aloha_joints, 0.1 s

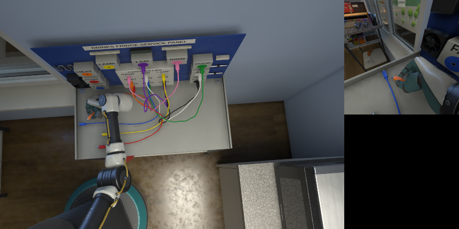R joints 29 29 57 75 -79 -31, 499 -311 14, -24 56 -79, 92 39 0, 0, tips 17 35 124, 16 57 125, 7 44 67, -10 40 60, -21 40 54. Torso joints 440. Base. Camera 142 -557 1270, 16 -7 -98, -41 -91 0
[0.498, 0.499, 0.996, 1.307, -1.382, -0.539, 0.00, 0.017, 0.035, 0.124, 0.016, 0.057, 0.125, 0.007, 0.044, 0.067, -0.010, 0.040, 0.060, -0.021, 0.040, 0.054, 0.440, 0.000, 0.000, 0.000]

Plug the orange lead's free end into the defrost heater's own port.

[0.436, 0.517, 1.101, 1.322, -1.345, -0.456, 0.00, 0.017, 0.051, 0.119, 0.019, 0.040, 0.119, 0.007, 0.044, 0.064, -0.010, 0.041, 0.056, -0.021, 0.040, 0.052, 0.440, 0.000, 0.000, 0.001]
